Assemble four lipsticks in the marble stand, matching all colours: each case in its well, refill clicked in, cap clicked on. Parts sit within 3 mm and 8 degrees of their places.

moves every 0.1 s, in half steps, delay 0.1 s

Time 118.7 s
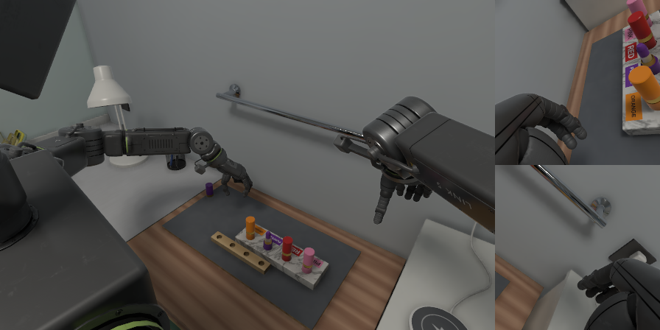C533 R560587353500600500571500570081t513490603i518589604m503590605r489590602l476588586e555540261 L486645439500600502400500501039t512486605i520435605m505435605r491467556l482467550e396589412

L415520606499482502500
L415518606500482500500
L417522603500484500500
L422526594500484500500
L438528573500488500500
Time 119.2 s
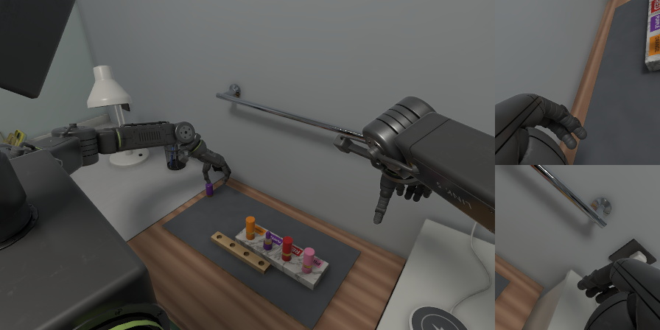C533 R560587353500600500571500570081t513490603i518589604m503590605r489590602l476588586e555540261 L469649462500600500401500488039t512486605i520435605m505435605r491467556l482467550e393588411

L456526550500492500500
L478518526
L490510510502498501500
hold
L500498497
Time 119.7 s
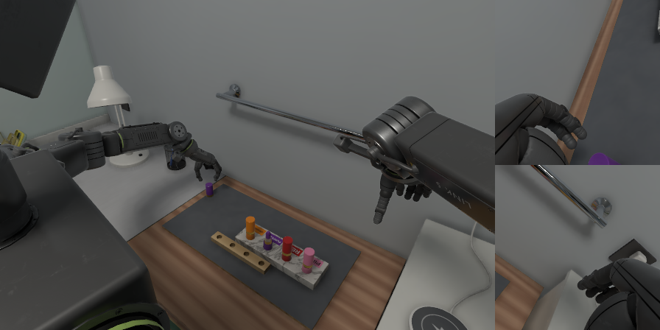C533 R560587353500600500571500570081t513490603i518589604m503590605r489590602l476588586e555540261 L461654470500600500401500484039t512486605i520435605m505435605r491467556l482467550e396591411

hold
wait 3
L501496496
hold
hold
hold
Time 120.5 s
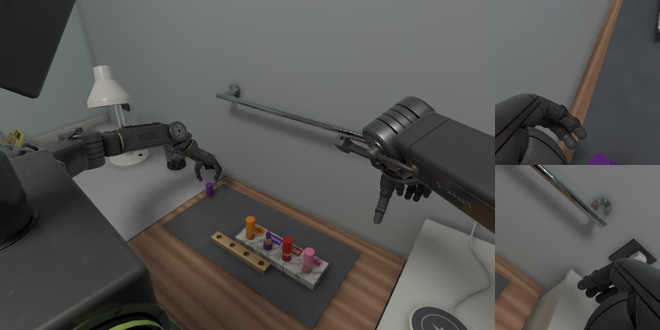C533 R560587353500600500571500570081t513490603i518589604m503590605r489590602l476588586e555540261 L462653470500600500401500484039t512486605i520435605m505435605r491467556l482467550e396591411

L500514497
L498530499
L500542497
L500544497t500497500i500503500m501503500
L500536497t500495500i500505500m501505500
